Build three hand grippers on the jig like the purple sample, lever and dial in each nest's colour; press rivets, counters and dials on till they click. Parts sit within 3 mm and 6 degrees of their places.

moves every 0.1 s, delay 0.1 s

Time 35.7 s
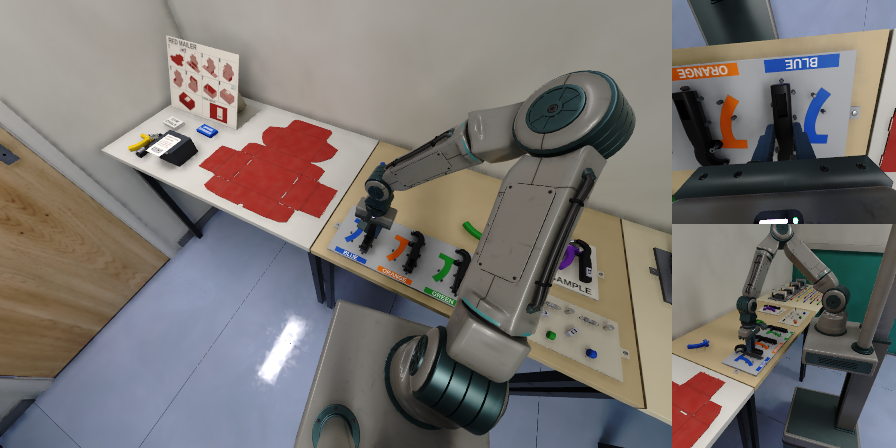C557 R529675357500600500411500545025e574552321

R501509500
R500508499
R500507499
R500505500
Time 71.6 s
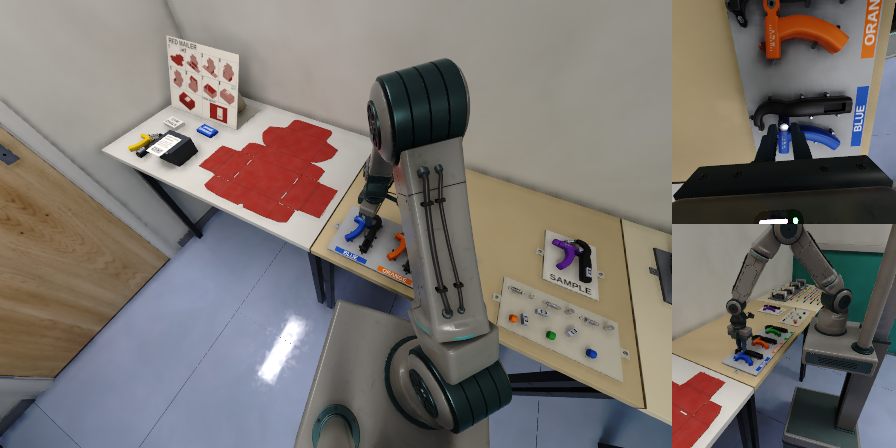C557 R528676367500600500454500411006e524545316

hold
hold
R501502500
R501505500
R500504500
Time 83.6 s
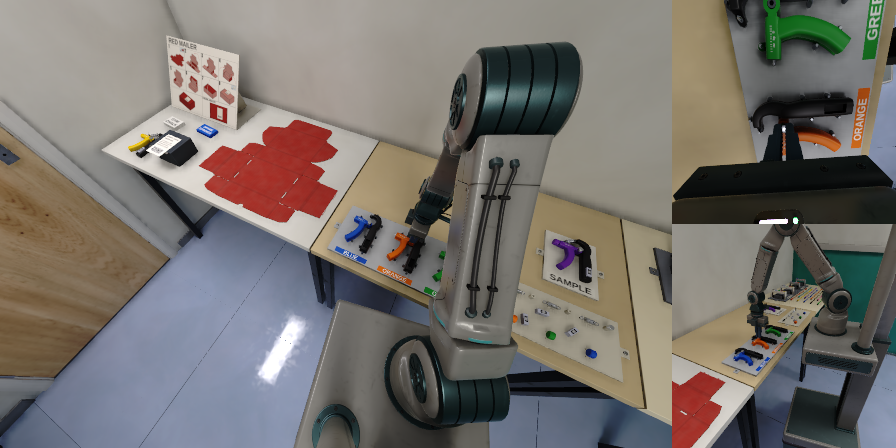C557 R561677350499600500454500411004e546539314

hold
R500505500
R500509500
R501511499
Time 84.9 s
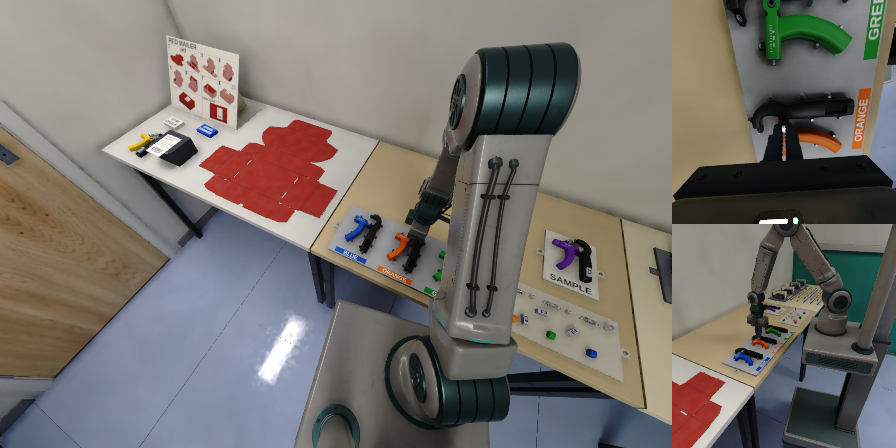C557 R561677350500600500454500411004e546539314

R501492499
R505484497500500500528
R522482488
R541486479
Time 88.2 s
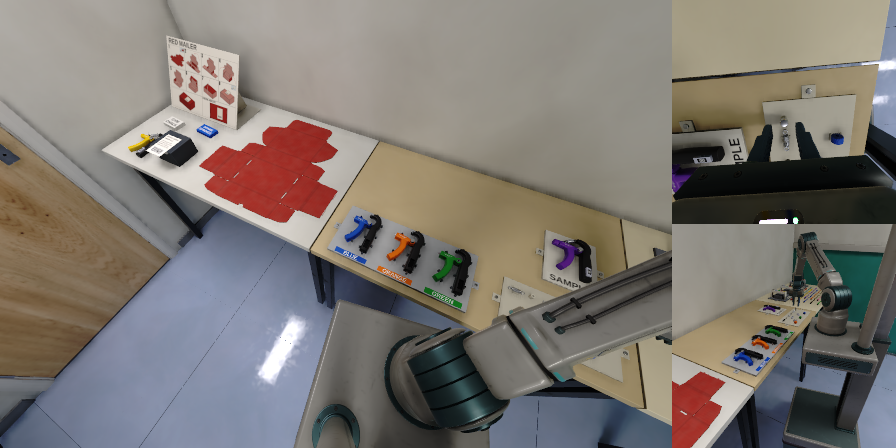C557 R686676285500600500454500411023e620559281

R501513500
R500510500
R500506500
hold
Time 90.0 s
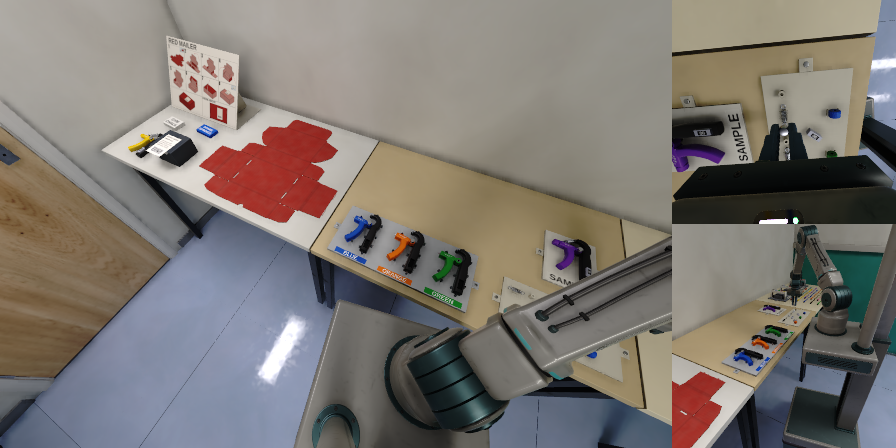C557 R674670292500600501454501411012e611550284

R437500533
R437499533
R438500533
R438500534
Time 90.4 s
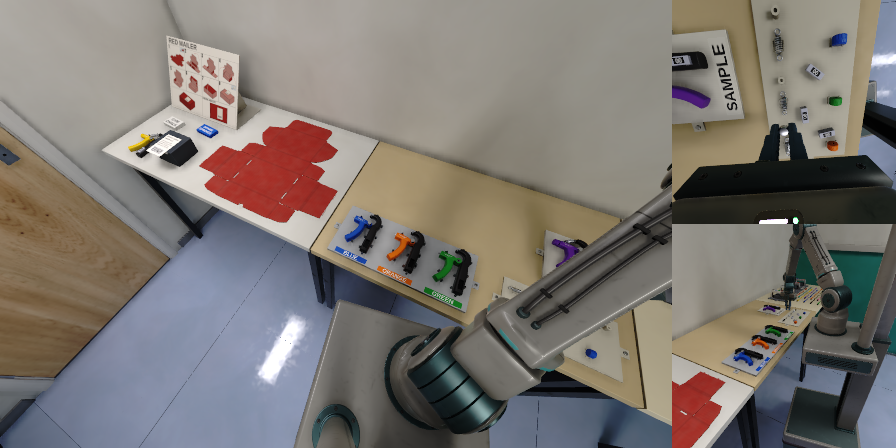C557 R647670306500600500454500411012e596541291

R438500534
R438500534
R438500533
R440500532e466493511
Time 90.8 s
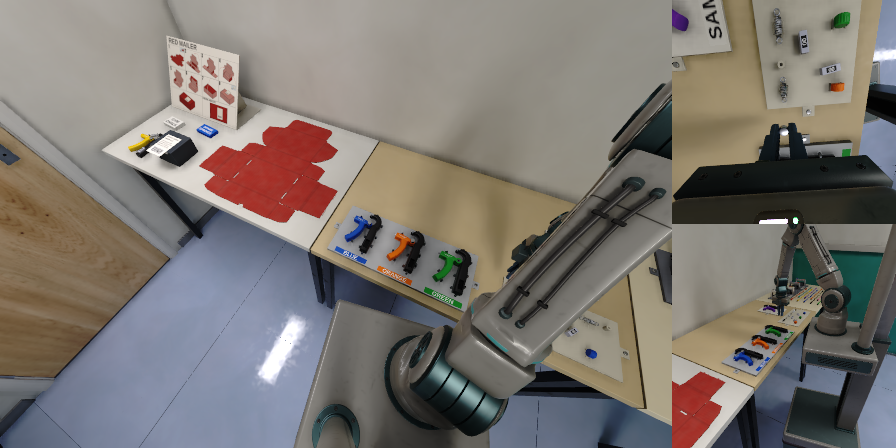C557 R621670320500600500454500411012e581536298

R444500530
R459501523501500500500
R474502514
R489502506
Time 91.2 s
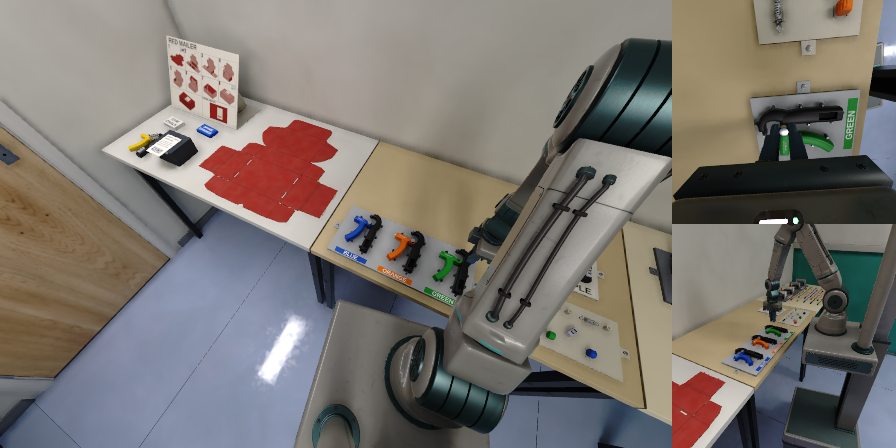C557 R598670332500600500455500411012e568534303

R497501502
hold
hold
R500507499
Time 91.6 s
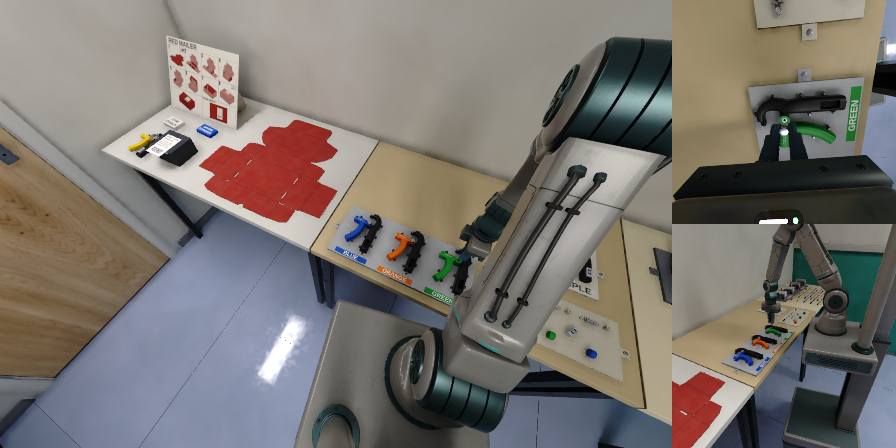C557 R595671333500600500454500411012e566535304

R499514499
R500515500
R500512500
R500509500
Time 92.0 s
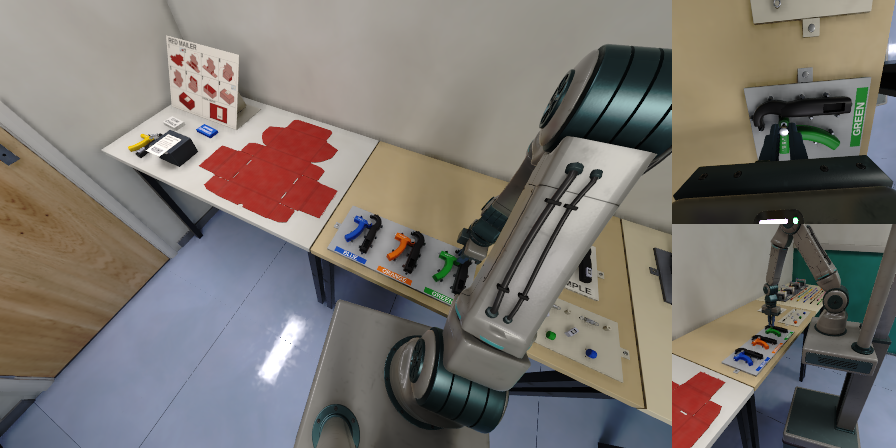C557 R595676333500600500454500411012e568537306

R500508500
R500505500
hold
hold
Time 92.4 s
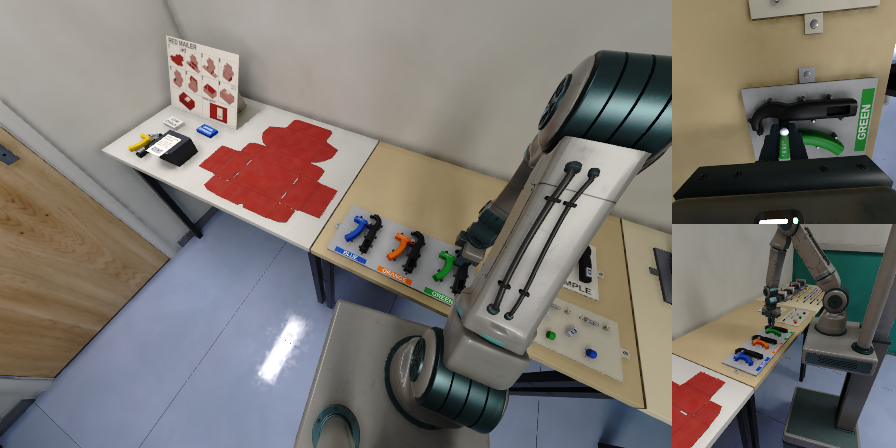C557 R595679333500600501454500411012e570539308

hold
R500500500499499500510
R500500500499499500507
hold
hold
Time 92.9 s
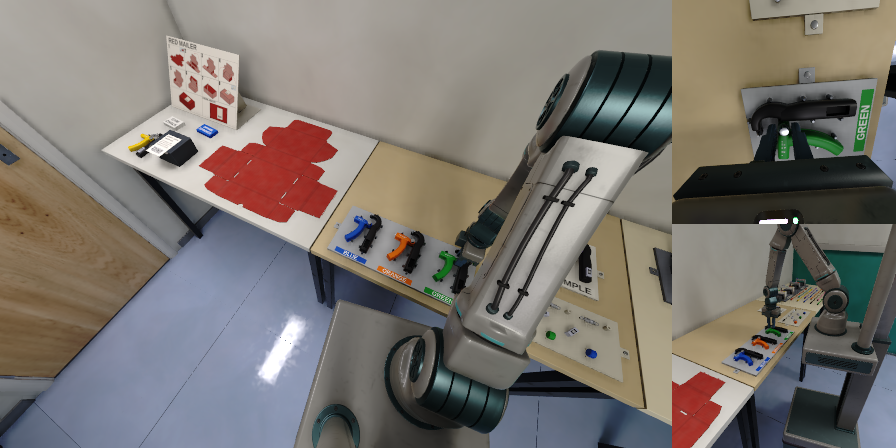C557 R595679333500600500455500411019e570539309

R500497500
R500492500
R500491500
R500494500
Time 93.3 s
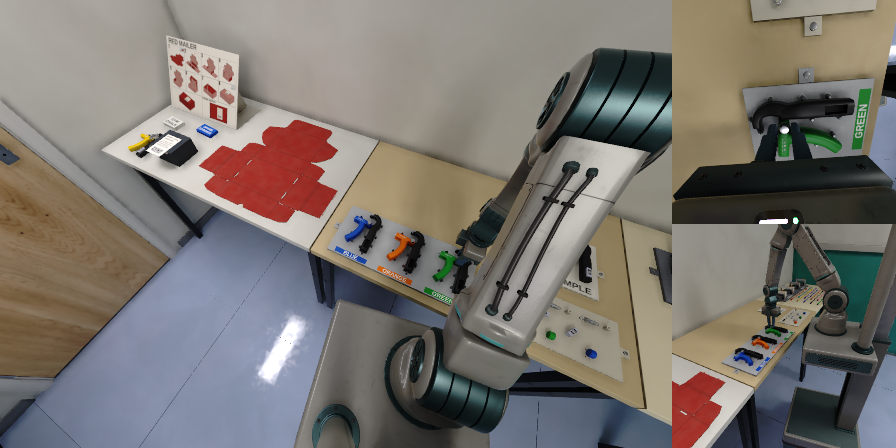C557 R595677333500600500455500411019e569538308

hold
R500499500
R500500500500500500488
R500500500
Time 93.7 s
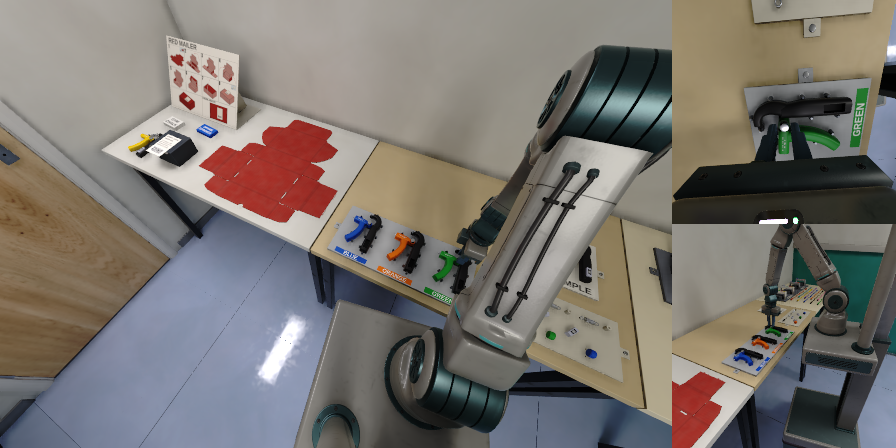C557 R595676333500600500455500411019e568537307

hold
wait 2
R500503500
R500505500
R500504500
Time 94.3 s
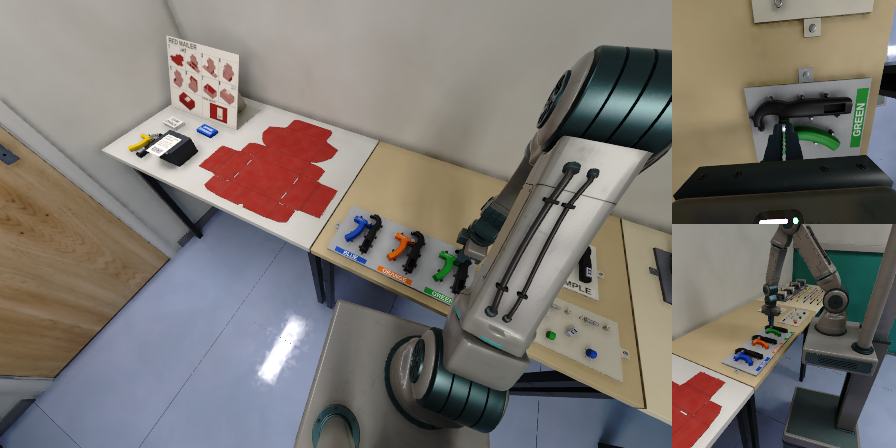C557 R595676333500600500455500411004e568538307

hold
hold
R500505500
R500509500
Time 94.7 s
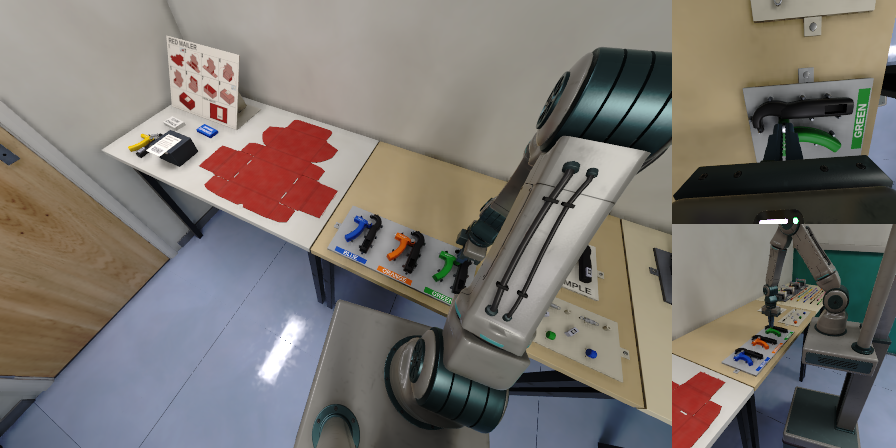C557 R595677333500600500455500411004e569538308

R500511500
R500513500
hold
hold
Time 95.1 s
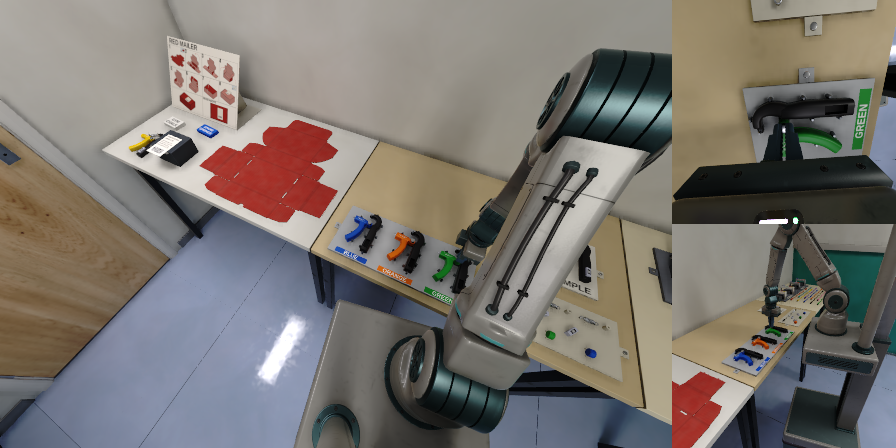C557 R595677334500600500455500411004e570539309

R500509500
R500505500
R500502500
R500501500
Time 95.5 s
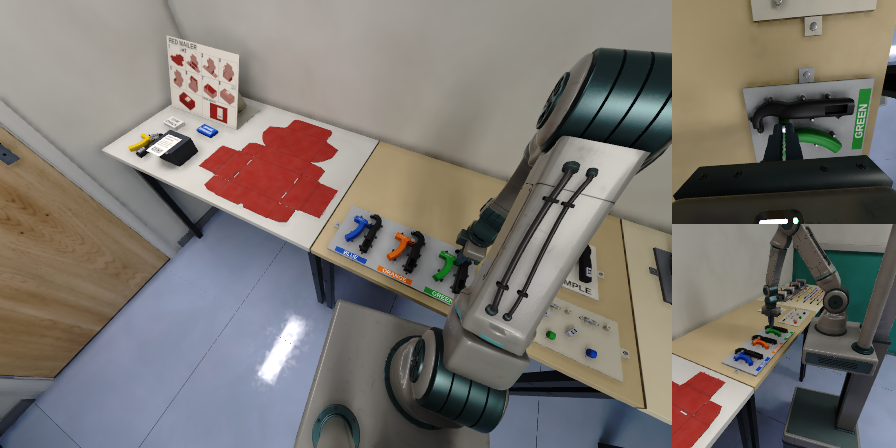C557 R595677333500600500455500411004e569538308

hold
hold
R501493499
R504486498500501500528
R518482490
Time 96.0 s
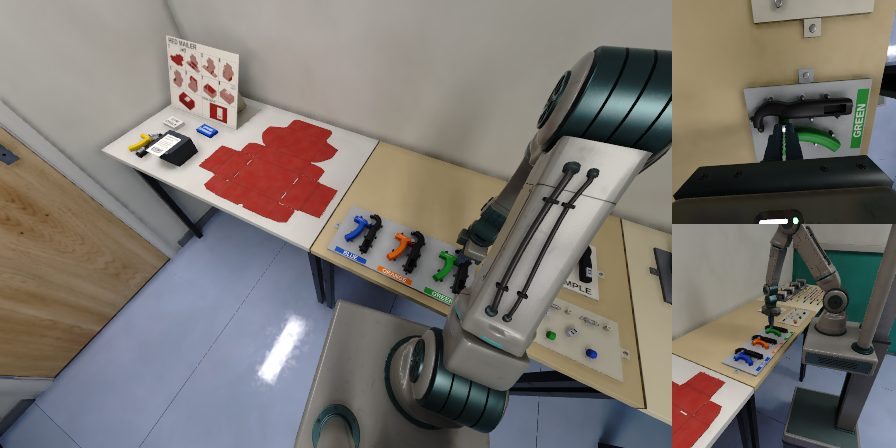C557 R595675333500600500455500411004e568538307

R535485481
R549491474
R554497471
R555500469
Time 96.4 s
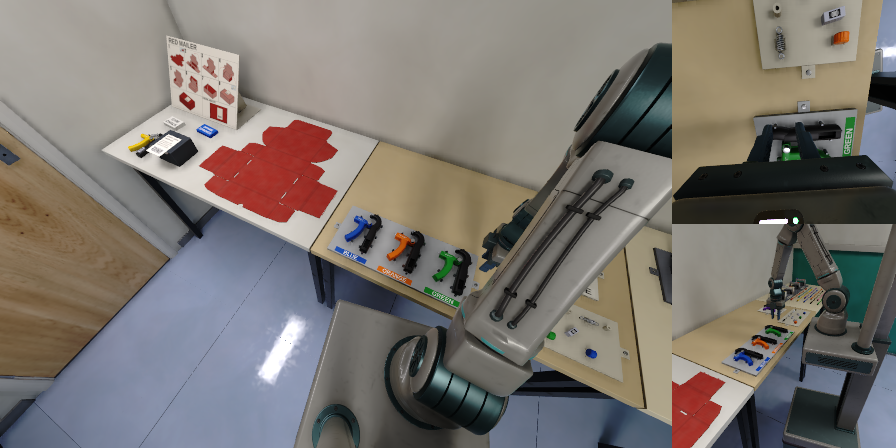C557 R611670325500600500454500411032e573535301

R555502470
R549508473
R540515478500501500500
R524519487
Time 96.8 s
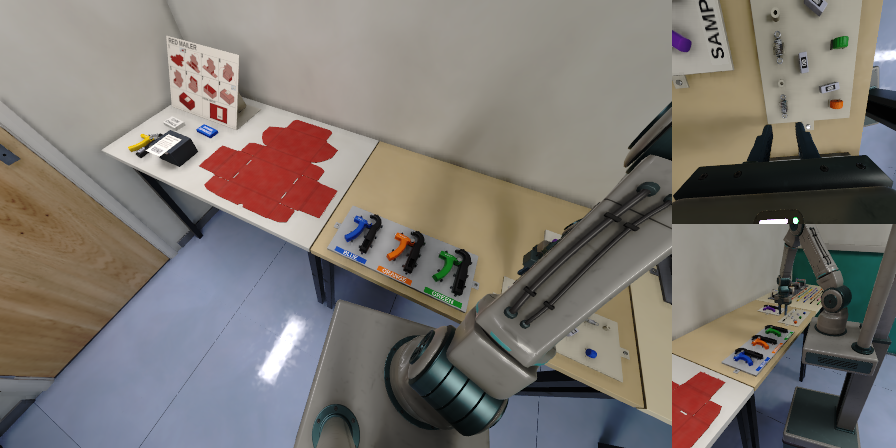C557 R632672313500600500454500411032e587538295

R509518495
R500511500
hold
R500500500
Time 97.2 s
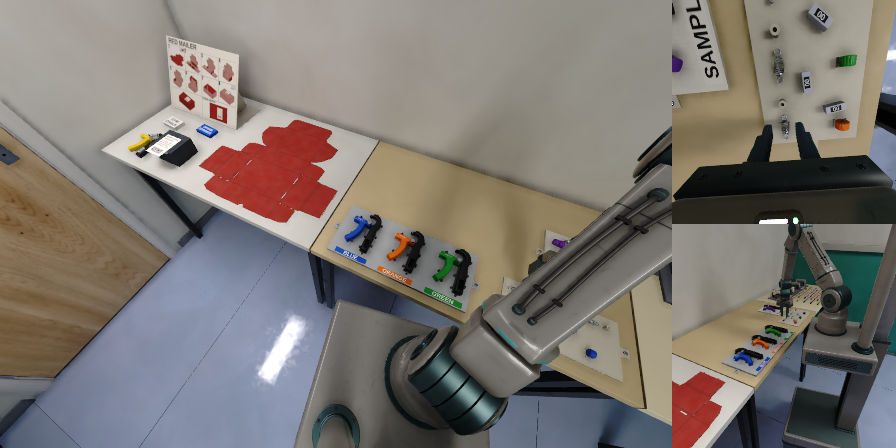C557 R637678311500600500454500411032e595543296

hold
R500501500500500500484
R499506500
R499511500500499500500
R499514499
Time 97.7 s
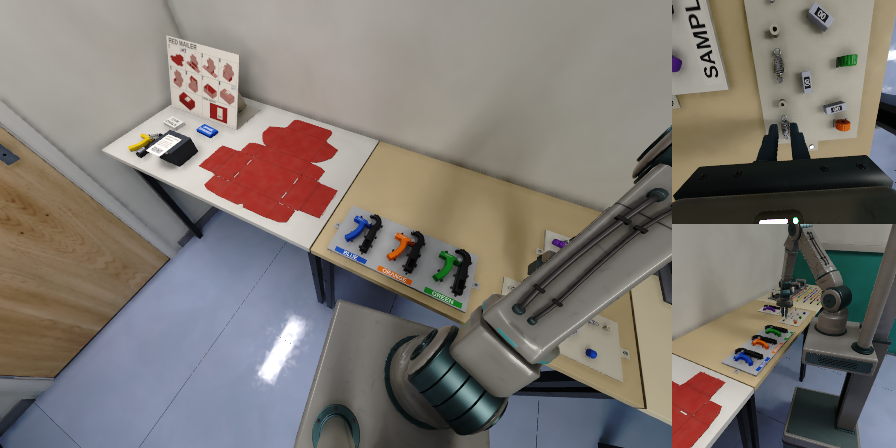C557 R637679311500600500454500411016e596544296

R499513500
R500510500
R500505500
R500502499
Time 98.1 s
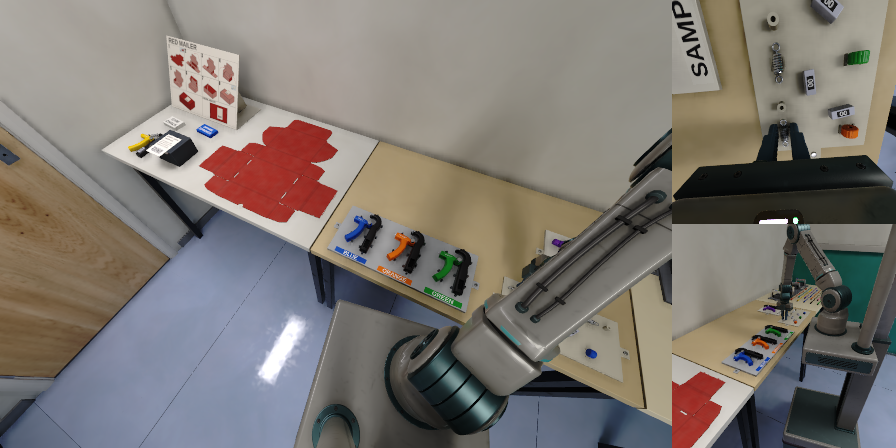C557 R636684311500600500454500411016e599547297

hold
hold
R500500500500500500484
hold
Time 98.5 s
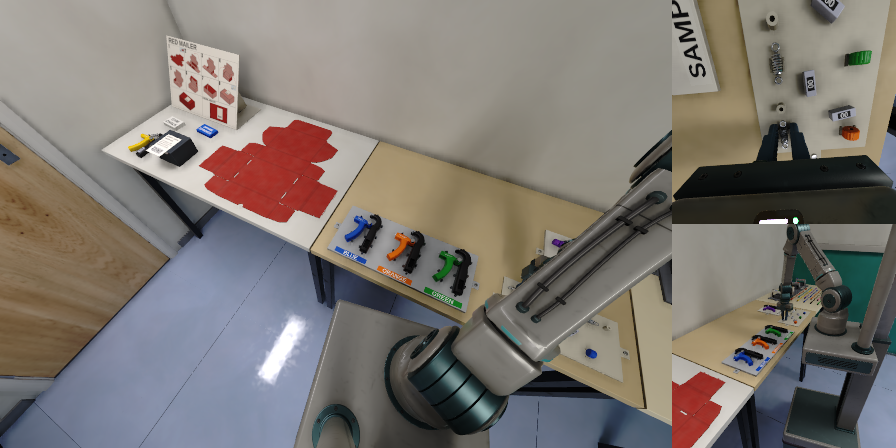C557 R636685311500600500454500411016e599547297

hold
hold
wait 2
R500491501
R498480502
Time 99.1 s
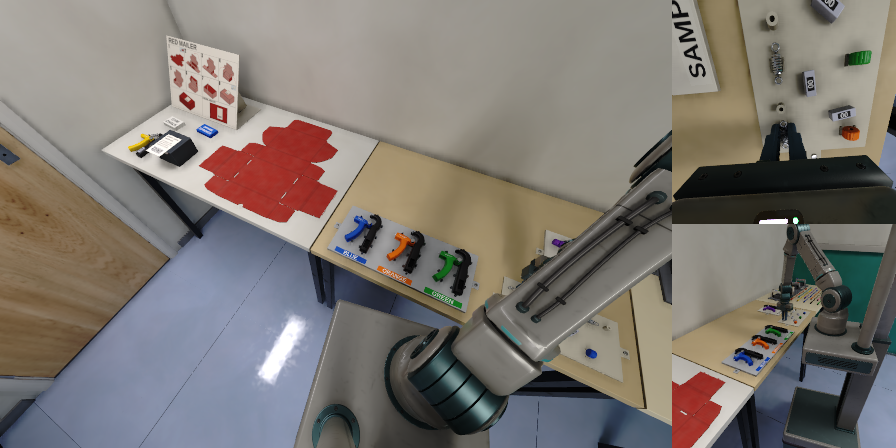C557 R636685311500600500454500411010e599547297

R486468508500498500500
R472465517500496500500
R457474527500493500500e462478500
R447488533500492500500
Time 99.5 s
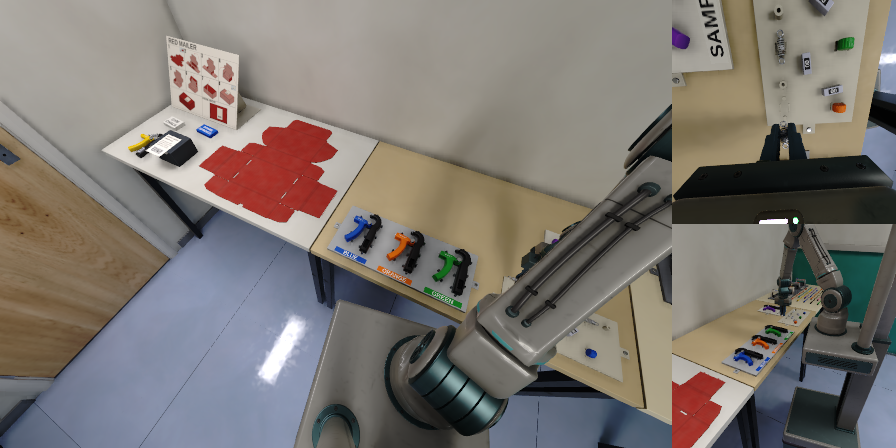C557 R629672316500600501458501409010e589539296

R442497536500491500500
R441499537500491500500
R440500537500491501500
R441500537500491501500
